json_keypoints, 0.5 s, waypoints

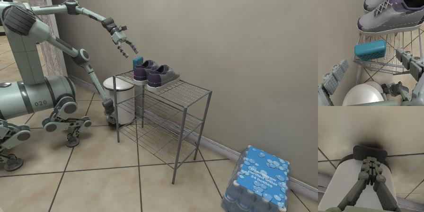R 493 -160 77, 25 28 -93, -64 77 5, 0. L 606 -285 632, 34 -62 -71, -88 -48 0, 116. Camera 4 -1240 916, 58 64 -50, 77 -64 6
{"right": {"points": [462.3, -193.0, 187.7, 499.2, -167.2, 76.0, 486.4, -151.9, 77.1]}, "left": {"points": [564.7, -210.9, 716.8, 546.1, -318.2, 632.2, 665.0, -252.6, 631.9]}}

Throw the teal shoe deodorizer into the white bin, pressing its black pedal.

{"right": {"points": [462.4, -192.9, 187.6, 499.3, -167.1, 76.0, 486.5, -151.8, 77.0]}, "left": {"points": [582.1, -242.0, 681.8, 575.9, -342.1, 597.0, 669.6, -290.7, 596.7]}}
